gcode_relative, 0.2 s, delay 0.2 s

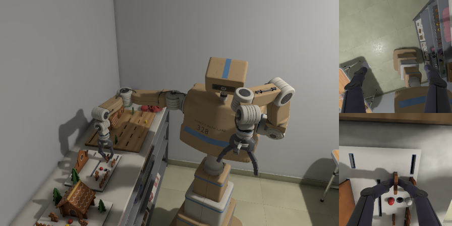R 306 -577 46, -1 3 -100, -29 96 3, 2, tips 0 -10 146, 0 9 147. L 398 187 400, 0 0 -100, 0 -100 0, 126, tips 0 75 146, 0 -74 147. Base. Camera 1212 296 1094, -76 -39 -51, -47 88 3

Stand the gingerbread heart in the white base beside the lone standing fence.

T1 G91 G1 X0.0 Y0.0 Z0.0 A0.0 B0.0 C0.0 S15.5
T1 M100 (thumb) 0.0 -9.5 -0.3
T1 M100 (index) 0.0 9.5 -0.3
